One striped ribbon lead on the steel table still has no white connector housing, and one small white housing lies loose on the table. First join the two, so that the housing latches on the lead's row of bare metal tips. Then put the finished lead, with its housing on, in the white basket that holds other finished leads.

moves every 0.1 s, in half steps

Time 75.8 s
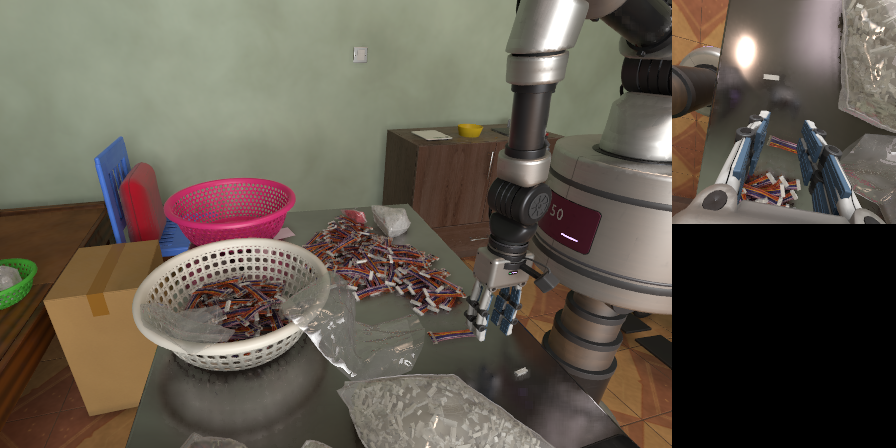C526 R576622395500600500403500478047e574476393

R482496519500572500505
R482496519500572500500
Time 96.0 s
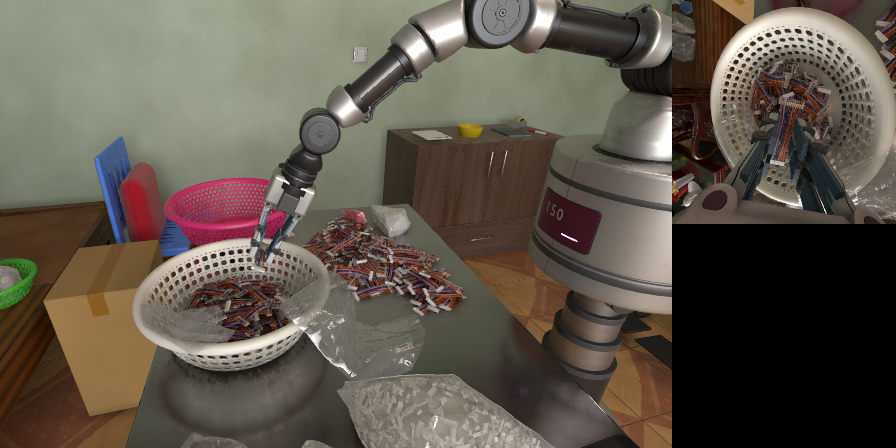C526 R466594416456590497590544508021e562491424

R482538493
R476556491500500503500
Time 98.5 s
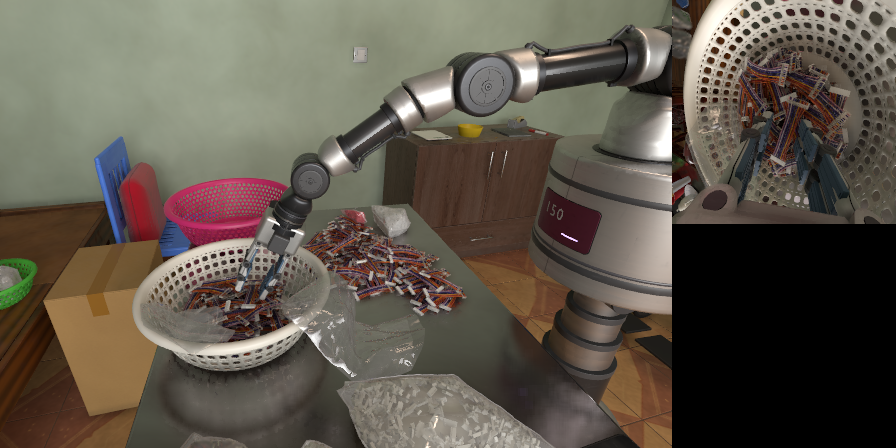C526 R459614414454588496588547508038e561517423

R503492500500500500505
R506478501
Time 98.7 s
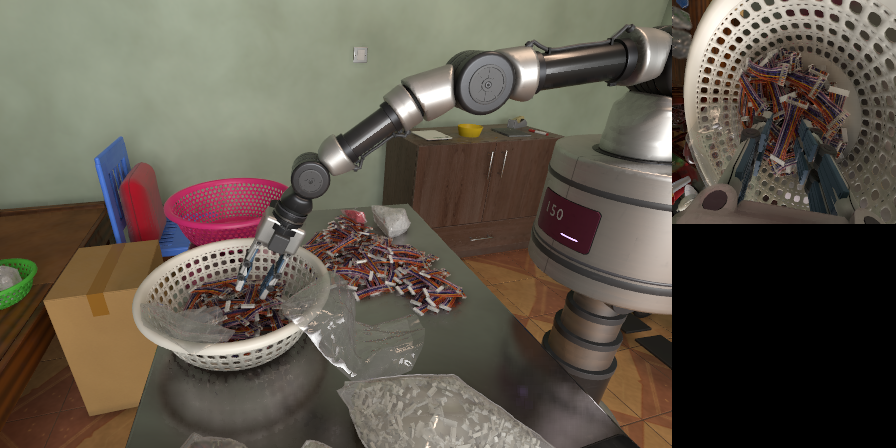C526 R460613414454588496588547508038e561516423

R508456501500500500513
R514440502
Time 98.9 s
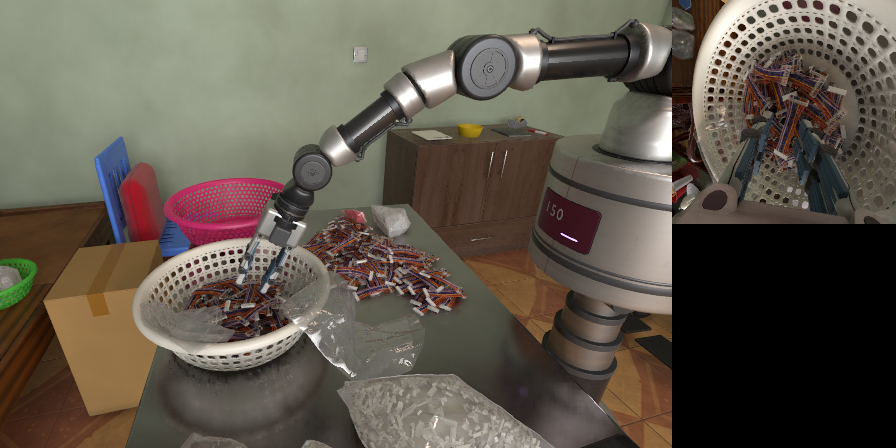C526 R460610414453588496588547508038e560510423

R518424501500500500522
R522416503
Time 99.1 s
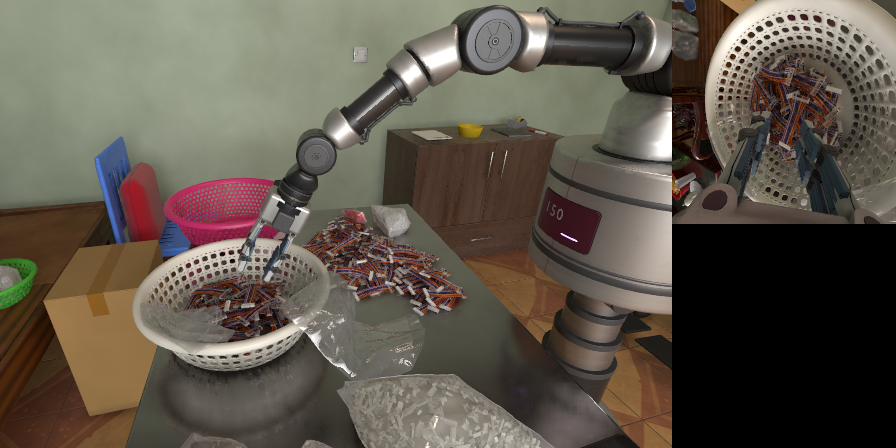C526 R463600414453588496588547508046e560500423

R524414502500500500526
R527416502
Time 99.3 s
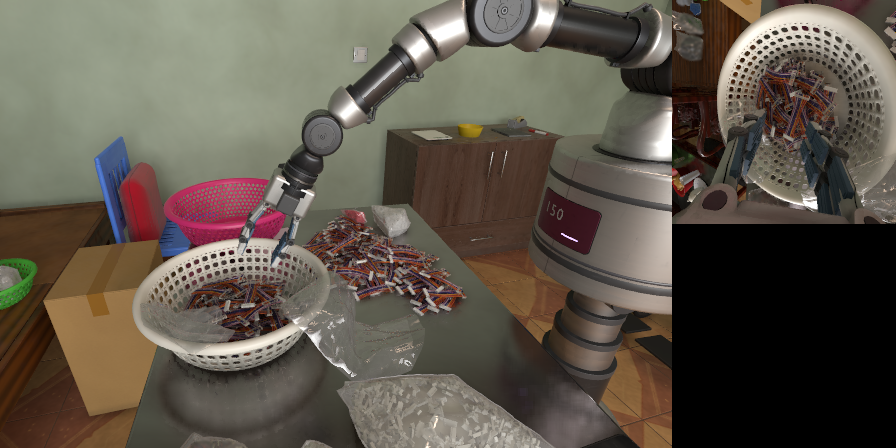C526 R465592415453588496588547508062e562490423

R524428502500500500514
R521442502
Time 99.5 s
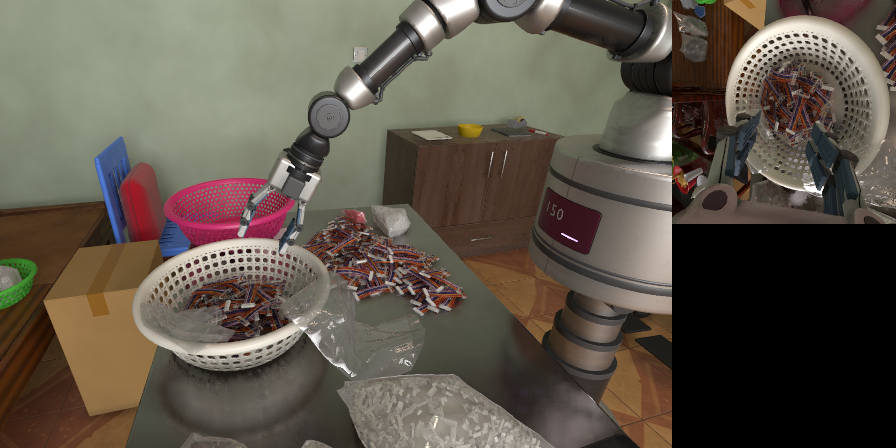C526 R468585415452588496587548508072e564482423

R514464502
R506484501
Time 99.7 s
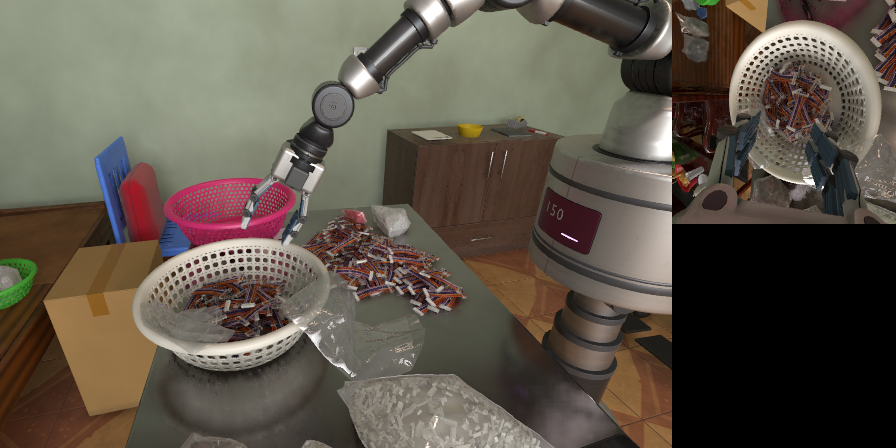C526 R469581415453588496588548508072e566477423

hold
R500502500
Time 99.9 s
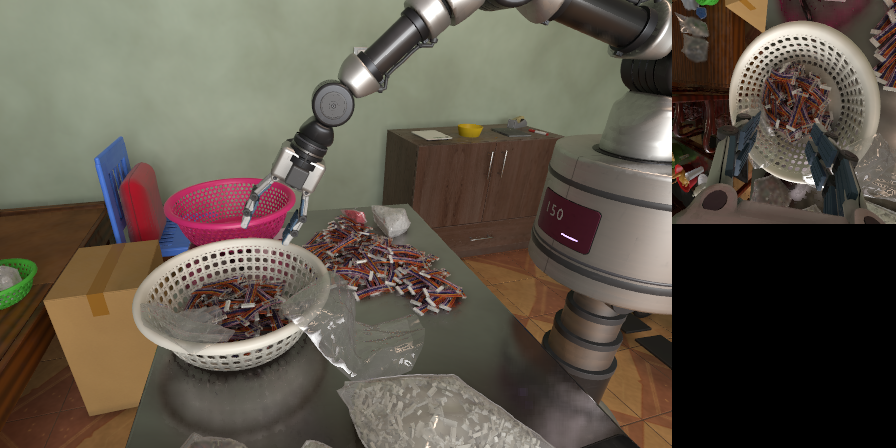C526 R469581415453588496588547508072e566477423

hold
hold
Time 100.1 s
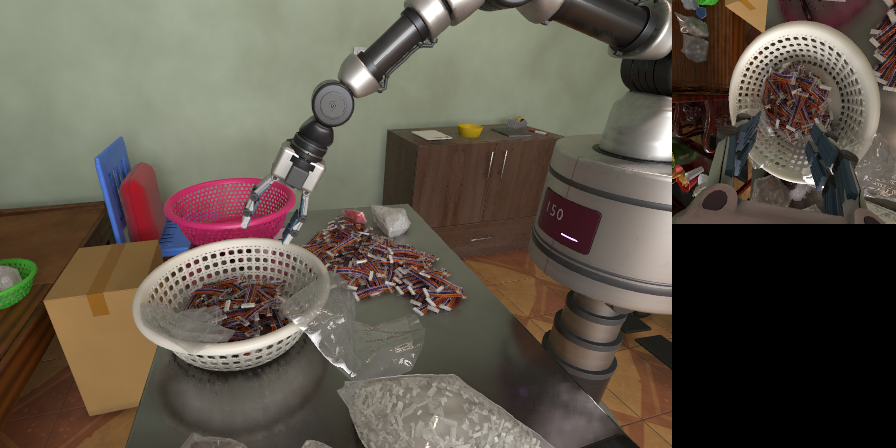C526 R469581415453588496588547508072e566477423

hold
hold
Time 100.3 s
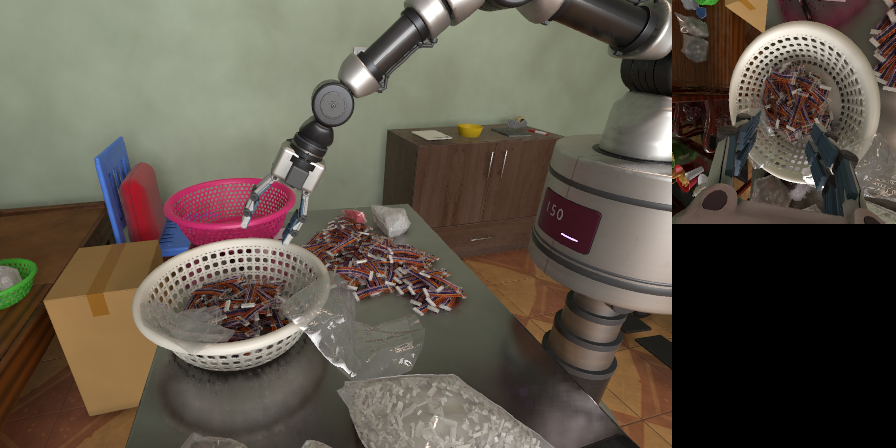C526 R469581415453588496588547508072e566477423

hold
hold
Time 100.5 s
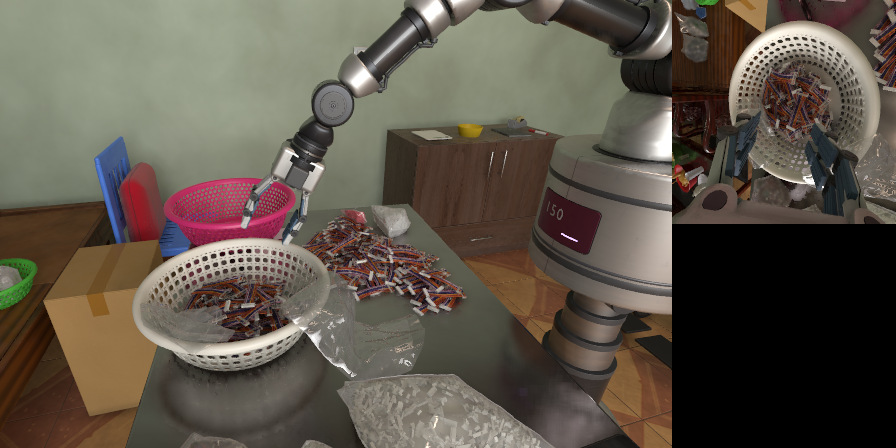C526 R469581415453588496588547508072e566477423

done
